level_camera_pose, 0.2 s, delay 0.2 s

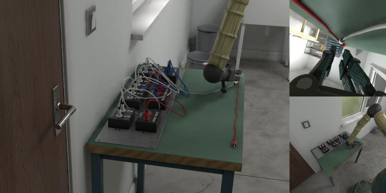R 432 749 1978, 56 31 77, -81 -1 59, 20. Camera 802, 1 40 92, 100 -2 0
R608687745556531577419499559020

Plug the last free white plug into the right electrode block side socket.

R608692745556531577419499559020
